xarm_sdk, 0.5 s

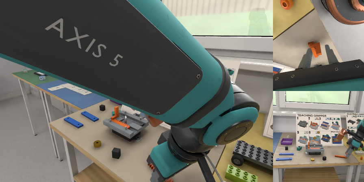R 355 -181 45, 27 26 -93, -69 72 0, 40. Camera 78 -177 351, 92 19 -35, 20 -98 -1
arm.set_servo_cartesian([354.9, -181.5, 44.6, 179.8, 22.0, -136.3])
arm.set_gripper_position(307)

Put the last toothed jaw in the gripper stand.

arm.set_servo_cartesian([355.0, -181.3, 42.6, 179.8, 22.0, -135.8])
arm.set_gripper_position(0)
